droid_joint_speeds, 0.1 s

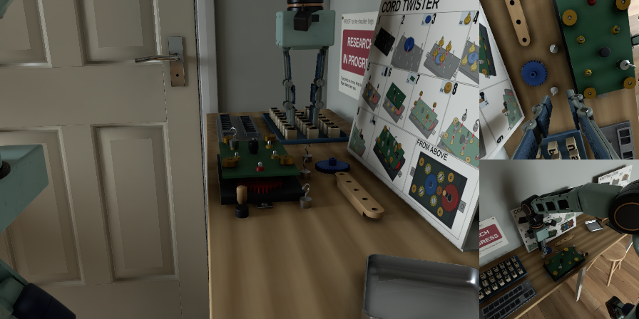R joints -17 36 1 76 0 68 108, 578 176 99, 0 1 -100, -100 0 0, 30. Torso joints 283. Base. Camera 401 -610 261, 7 95 -30, 100 -8 -2

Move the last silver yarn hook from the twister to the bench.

[-0.04, -0.60, -0.01, 0.84, 0.01, -0.24, 0.03, 0.78, 0.000, 0.000, 0.000, 0.00]
